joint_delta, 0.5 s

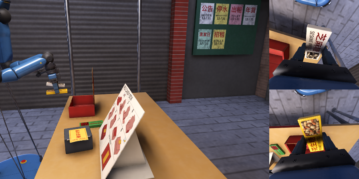R joints -23 -5 116 -4 -102 22, 409 -96 145, 17 0 -98, 0 100 0, 55. L joints -17 -9 120 -3 -102 16, 399 129 146, 17 0 -99, 1 100 0, 55. Torso joints 766. Base. Camera 460 -1502 502, 34 91 -26, 94 -35 1

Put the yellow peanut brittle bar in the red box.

R492500502496498506497 L506496505503502495497 B543419412
